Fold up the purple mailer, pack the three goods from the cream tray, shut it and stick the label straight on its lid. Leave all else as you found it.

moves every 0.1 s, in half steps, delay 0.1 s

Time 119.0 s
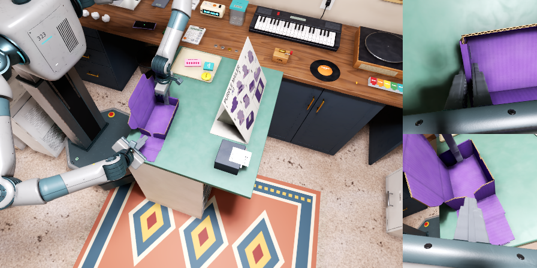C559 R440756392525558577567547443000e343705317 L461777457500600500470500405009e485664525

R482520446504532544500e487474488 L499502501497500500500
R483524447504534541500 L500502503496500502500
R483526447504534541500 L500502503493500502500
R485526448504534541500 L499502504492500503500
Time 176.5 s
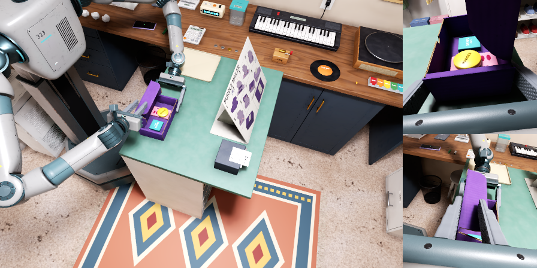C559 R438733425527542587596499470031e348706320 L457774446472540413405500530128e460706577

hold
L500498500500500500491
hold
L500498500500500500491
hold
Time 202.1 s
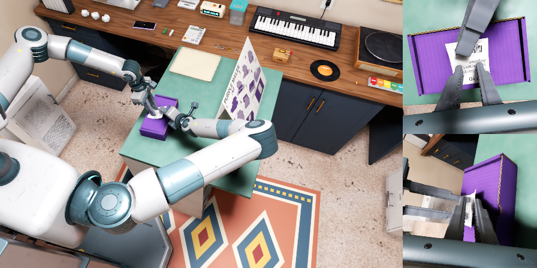C559 R458756432447551568557581484014e542669341 L448763433523597493472500404026e354664438

R524482492
R531478490
R533474487 L497508497
R537460474 L500492497
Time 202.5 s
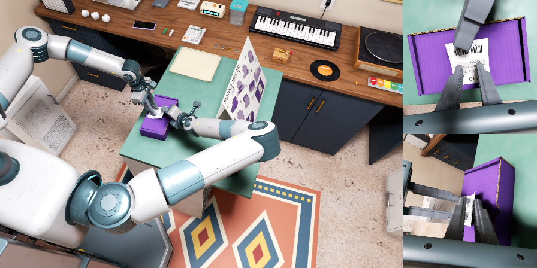C559 R460754431447551568557581484014e543668338 L448763433523597493472500404026e354664438

R540446461 L504474496
R543432447 L528470490
R544424440 L550472483
R542422435 L547494483
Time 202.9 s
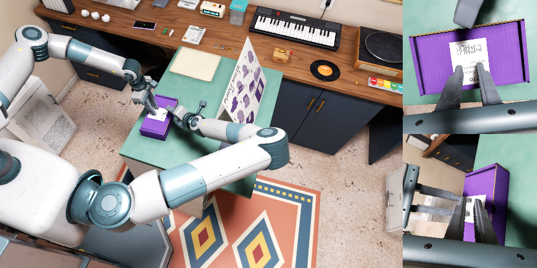C559 R467748426447551568557581484014e547663328 L449761433523597493472500404026e354662438

R541428440 L530514487
R529446456 L511526494
L500530497500500500500
L497520500
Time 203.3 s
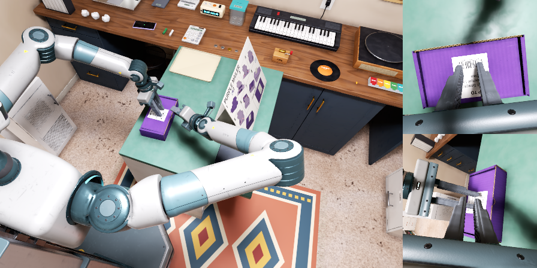C559 R474737417447551568557581484014e551654314 L455761430523597493472500404026e360664436

L499508501
L500490500
L506472500
L528468493e528484493
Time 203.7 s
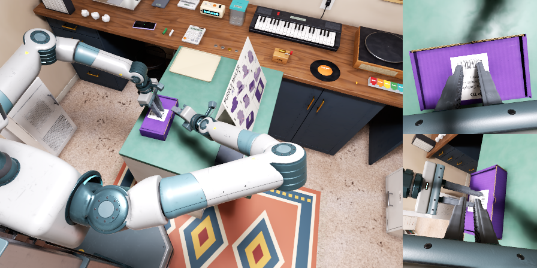C559 R474735416447551568557581484014e551654312 L455763430523597493472500404026e361665436

L546472485e547486486
L543494482e547502486
L528514487
L510526495
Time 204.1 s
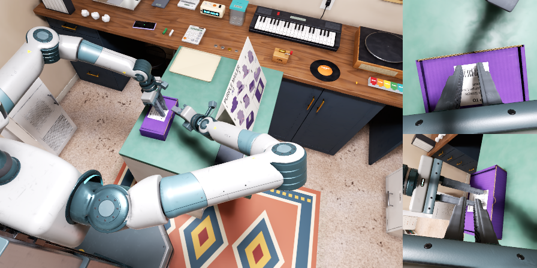C559 R474735416447551568557581484014e551654312 L461759429523597493472500404026e366663435

L501530499
hold
L499510499
hold
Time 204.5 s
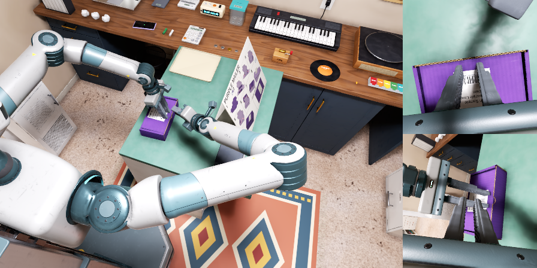C559 R474735416447551568557581484014e551654313 L462763429523597493472500404025e368665434

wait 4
R499498499
R500498500
hold
hold
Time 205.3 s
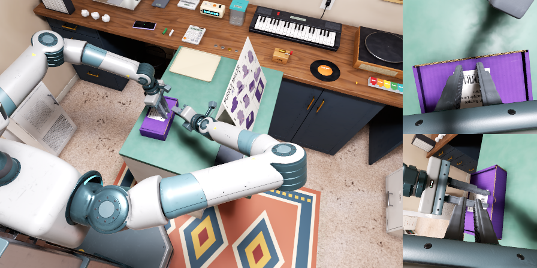C559 R475735416447551568557581484014e551654312 L462763429523597493472500404026e368666434

R499498499
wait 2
R499498499500500500540 L499482499
R499498499500500500540 L496456499500500500535
R499498499500500500539 L485432502
L469418507
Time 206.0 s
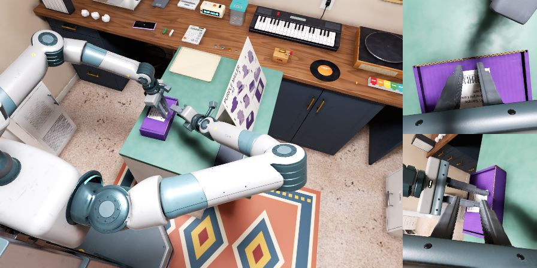C559 R475735416447551568556581484052e552654312 L462762429523597493472500404040e367665434

L450418511
L436420515
R496498499 L427422518
L424422518
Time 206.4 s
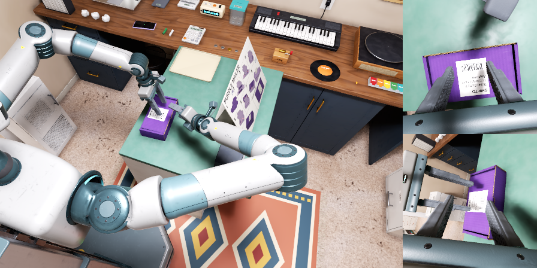C559 R475735416446551568556581484060e552654312 L457750430523597494472500404061e360656436

L423422520e421450507
L426426517e427452504
L445444513
L466468507
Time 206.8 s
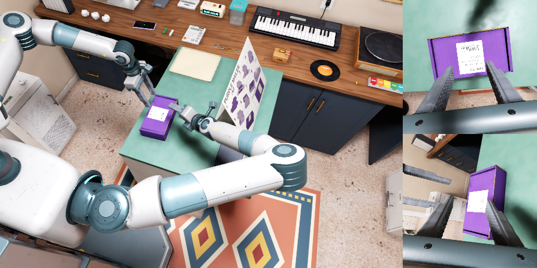C559 R475735416446551568556581484060e552654312 L445738434523597494472500404061e348648437

L485486502
hold
hold
hold
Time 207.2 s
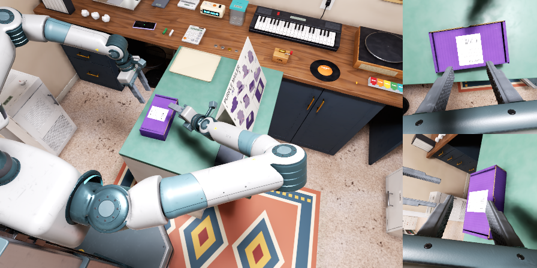C559 R475735416446551568556581484060e552654312 L441734435523597493472500404061e344646438

hold
hold
R496496499
hold
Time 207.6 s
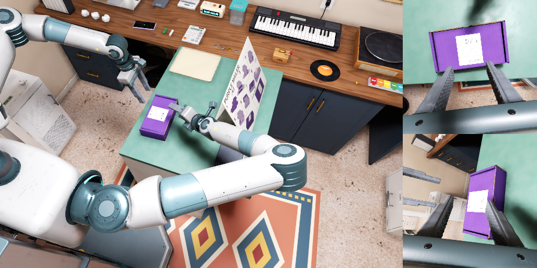C559 R475735416447551568556581484060e552654312 L441734435523597493472500404061e344646438

hold
hold
hold
hold
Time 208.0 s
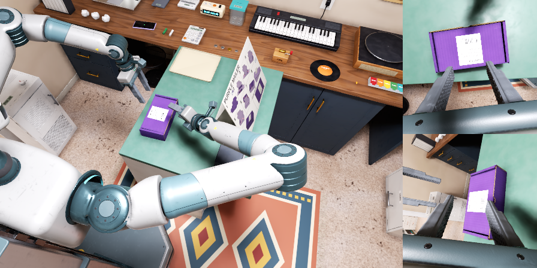C559 R475735416446551568556581484060e552654312 L441734435523597493472500404061e344646437

done
